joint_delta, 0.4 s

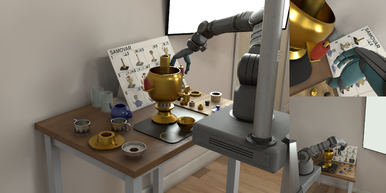R joints -107 -59 -118 80 -19 48 -61, 533 -203 182, 1 1 -100, 81 58 1, 37, tips 13 15 104, 20 64 105, 5 64 105. Torso joints 566. Base. Camera -581 1220 730, 64 -68 -35, -73 -68 -1

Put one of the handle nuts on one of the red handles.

R595418483542461494371501t500500500i500500500m500500500 B500500500
